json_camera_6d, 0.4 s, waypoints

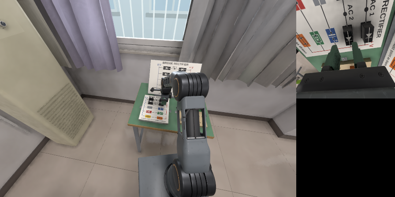R 124 23 836, 0 68 73, 17 -72 67, 30. Base. Camera 1529, 0 -68 -73
{"arm": {"position": [0.124, 0.023, 0.836], "rotation": [-0.986, -0.121, 0.113, 0.166, -0.722, 0.671], "gripper": 0.030}, "base": [0.000, 0.000, 0.000]}

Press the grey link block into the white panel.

{"arm": {"position": [0.235, 0.097, 0.757], "rotation": [-0.986, -0.121, 0.114, 0.166, -0.720, 0.674], "gripper": 0.030}, "base": [0.000, 0.000, 0.000]}
